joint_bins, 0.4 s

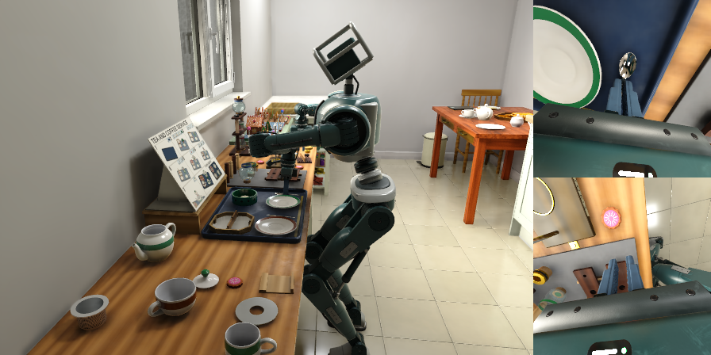R joints 107 112 -110 135 -97 92 -66, 239 -421 871, 0 0 -100, -100 1 0, 15. L joints 80 -1 -108 106 -106 84 -70, 284 -47 763, 6 13 -99, 1 -99 -13, 5. Torso joints 333. Base. Camera 124 1617 1411, 14 -94 -33, -99 -14 -2

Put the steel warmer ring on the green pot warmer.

128 128 128 128 128 128 128 34 128 128 128 128 128 128 128 46 128 128 128 128
